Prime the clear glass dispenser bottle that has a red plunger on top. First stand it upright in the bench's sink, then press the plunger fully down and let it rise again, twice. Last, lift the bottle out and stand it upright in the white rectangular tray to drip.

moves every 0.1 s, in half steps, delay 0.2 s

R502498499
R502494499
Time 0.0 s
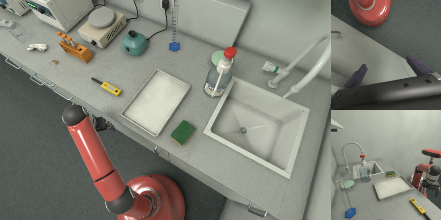C567 R416691303500600500403500476110e452671234

R502484499e500484500
R502468499e501466497
R502452499e500454500
R502444499e498456505
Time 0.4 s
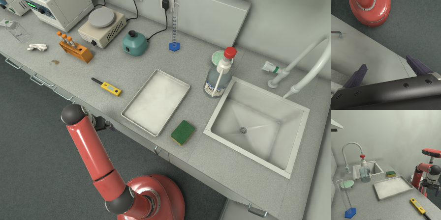C567 R416689303500600500403500476110e452671234

R502444499e498458505
R502452499e499458503
R502456499e500456500
R502456499e500456500
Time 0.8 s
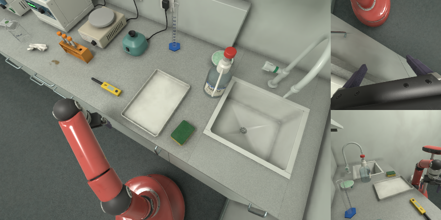C567 R416678303500600500403500476110e452661235

R504454498e500456500
R504454498e500456500
R502458499e501456497
R502470499e502456492
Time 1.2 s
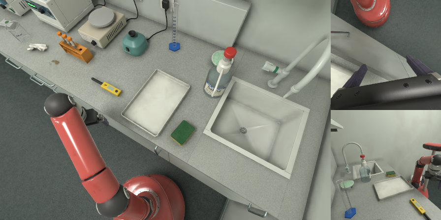C567 R416669303500600500403500476110e452652235

hold
hold
hold
R502496499
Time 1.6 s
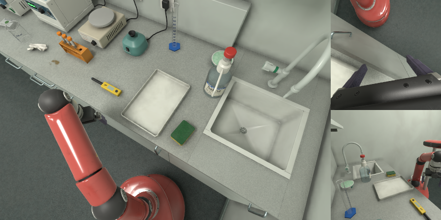C567 R416665303500600500403500476110e452644234

hold
R504494500
R521482505509506500500
R541468512519512497500
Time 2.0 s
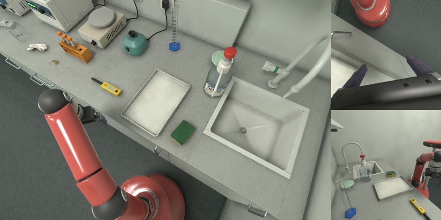C567 R416664303500600500403500476110e452644234

R561454517528516494500
R578446522532518492500
R587440524535520493500
R592440524535522493500
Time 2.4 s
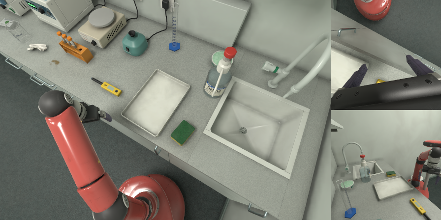C567 R425658306504599514401506485110e454644230

R599440524536522492500
R604442524534520491500
R607444522534520491500
R610446523534520491500
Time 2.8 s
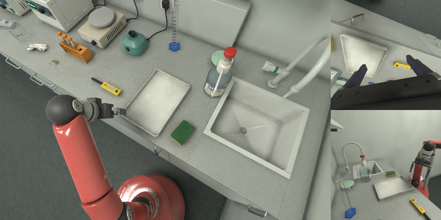C567 R444646311513592537401513502110e457643223

R614446523535520493500
R616448522535520493500
R616450522534520491500
R616454522532518492500
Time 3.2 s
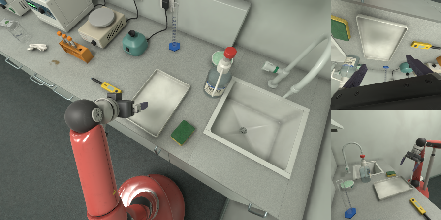C567 R466635316524580555403516520110e459642217

R617458524532518492500
R618460526533520494500
R616462527533520494500
R617466528532520492500
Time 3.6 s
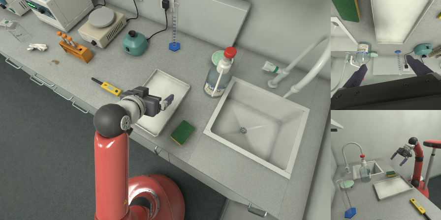C567 R490625320537565567408515536110e461642214

R619472532532520492500
R616476535532518492500
R615484541534518491500
R610494545534520491500
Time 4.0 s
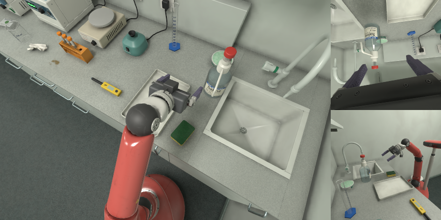C567 R515619326549546574415509551110e462642216

R591506547528516494500
R569514545520512496500
R537510528512506498500
hold
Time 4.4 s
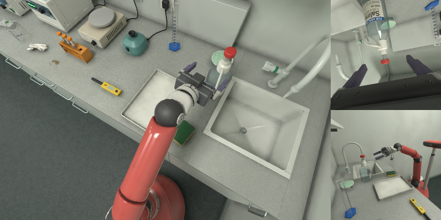C567 R535618335560528575422501562110e464643223

hold
hold
hold
hold
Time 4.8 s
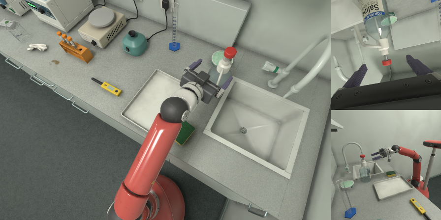C567 R539619338562525575423500564110e465643226

R510504510
R525508525500502500462
R541514544
R553516553
R559520559
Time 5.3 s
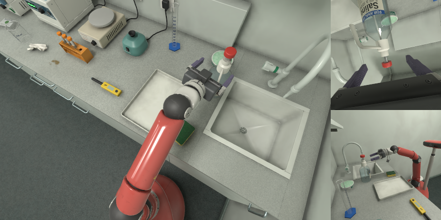C567 R542620341562525574424500564101e465644229

R559518559
R544514549
R531508533
R513502516
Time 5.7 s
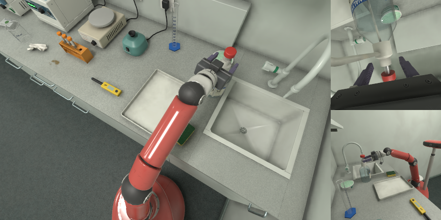C567 R554625354562525574424500565072e471648244

hold
hold
hold
hold
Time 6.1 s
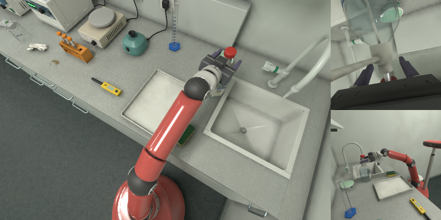C567 R556626357562525574424500565072e475650250

hold
R498496496
R497496495
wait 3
R499498498500500500460
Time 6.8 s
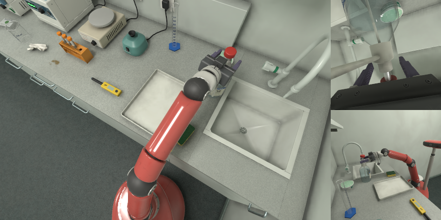C567 R556625357562525574424500565072e475650250

R501498497500500500460
R501498497500500500460
R499498498500500500460
R498496496502500499460
R498496496502500499468
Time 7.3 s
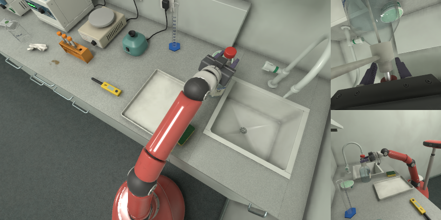C567 R556625357562525574424500565044e475650250

hold
R499498498
hold
hold
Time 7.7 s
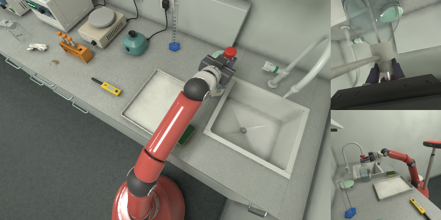C567 R556625357562524574424500565032e474650249

R501496497
R502484495
R506470490499500498500
R519456467
R532446440503502496500
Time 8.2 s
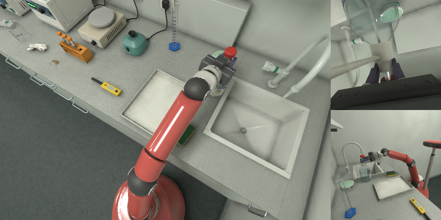C567 R557625357562526574424500564032e475650250

R550452419
R563466414502504499500
R577480418501506497500
R580490428501508497500
